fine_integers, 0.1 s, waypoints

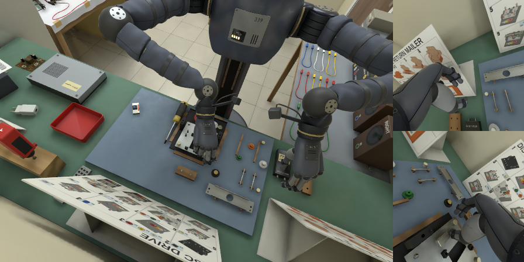R 523 -21 51, 12 0 -99, 92 38 11, 34, tips 14 22 125, 24 72 125, 6 71 126, -10 41 65, -22 39 58. L 579 210 165, 0 1 -100, -97 -25 0, 34, tips 15 -22 124, 24 -71 126, 6 -72 126, -10 -40 66, -21 -39 59. Camera 869 -32 708, -54 -6 -84, -26 96 10
52315,-2066,5091,16921,25303,1052,3434,1444,2206,12471,2393,7150,12531,646,7129,12576,-977,4069,6521,-2176,3916,5817,57931,20988,16457,-24839,19167,54,3395,1538,-2247,12424,2366,-7133,12562,601,-7152,12581,-1006,-4043,6600,-2107,-3949,5919

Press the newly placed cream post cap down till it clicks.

51830,-2210,6091,17009,25397,984,3524,1452,2216,12473,2390,7158,12529,643,7209,12576,-981,4041,6492,-2164,3918,5966,57895,20892,16441,-24836,19169,54,3386,1553,-2255,12426,2363,-7139,12560,598,-7158,12578,-1008,-4041,6605,-2150,-3947,5861
